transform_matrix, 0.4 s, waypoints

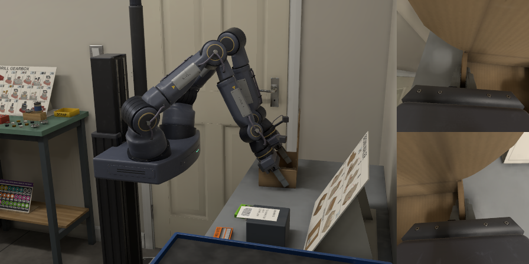R 545 -32 21, 56 5 -83, 9 -100 1, 9. L 525 177 37, 58 6 -81, 10 -99 1, 10. Base. Camera 775 -1660 684, -31 91 -28, 95 32 -3
right matrix: 0.822 0.092 0.562 0.545 0.079 -0.996 0.048 -0.032 0.564 0.005 -0.825 0.021; gripper: 0.009
left matrix: 0.806 0.104 0.583 0.525 0.088 -0.995 0.057 0.177 0.586 0.005 -0.811 0.037; gripper: 0.010
base: 0.000 0.000 0.000

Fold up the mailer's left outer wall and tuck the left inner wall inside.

right matrix: 0.807 0.100 0.581 0.543 0.082 -0.995 0.057 -0.029 0.584 0.001 -0.812 0.013; gripper: 0.005
left matrix: 0.805 0.113 0.582 0.528 0.093 -0.994 0.065 0.177 0.586 0.002 -0.810 0.026; gripper: 0.008
